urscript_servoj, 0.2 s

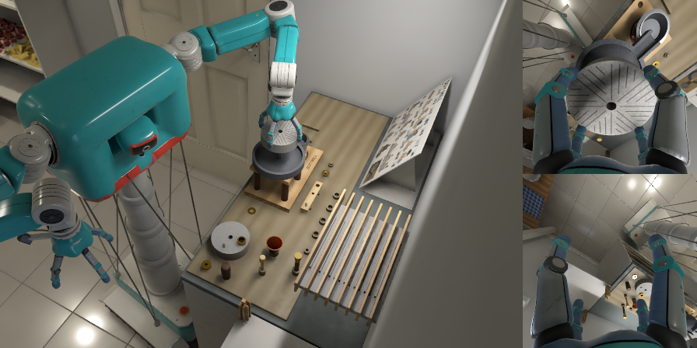R joints 66 91 -38 124 -67 104 144, 328 -360 372, 0 0 -100, 0 100 0, 126, tips 0 -73 123, 72 0 123, 0 72 123, -72 0 123. L joints 75 80 -63 122 -80 90 158, 378 313 282, 0 0 -100, -17 99 0, 113, tips 0 65 124, 61 0 124, 0 -61 124, -64 0 124. Torso joints 590. Base. Camera 952 -543 1279, -39 52 -76, 79 61 1
servoj([1.1454, 1.5940, -0.6552, 2.1631, -1.1717, 1.8142, 2.5064]) # right
rq_move(0) # right
set_thumb([0.000, -0.073, 0.123]) # right
set_index([0.072, 0.000, 0.123]) # right
set_middle([0.000, 0.072, 0.123]) # right
set_ring([-0.072, 0.000, 0.123]) # right
servoj([1.3026, 1.4045, -1.1033, 2.1267, -1.3917, 1.5738, 2.7590]) # left
rq_move(27) # left
set_thumb([0.000, 0.065, 0.124]) # left
set_index([0.061, 0.000, 0.124]) # left
set_middle([0.000, -0.061, 0.124]) # left
set_ring([-0.064, 0.000, 0.124]) # left
set_torso([0.590])
set_base([0.000, 0.000, 0.0000])

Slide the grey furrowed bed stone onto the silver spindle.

servoj([1.1435, 1.5971, -0.6543, 2.1648, -1.1709, 1.8122, 2.5050]) # right
servoj([1.2985, 1.4057, -1.1034, 2.1334, -1.3958, 1.5706, 2.7634]) # left
rq_move(58) # left
set_thumb([-0.001, 0.021, 0.121]) # left
set_index([0.005, 0.003, 0.114]) # left
set_middle([-0.006, -0.003, 0.111]) # left
set_ring([0.002, 0.003, 0.109]) # left
set_base([0.000, 0.000, 0.0002])
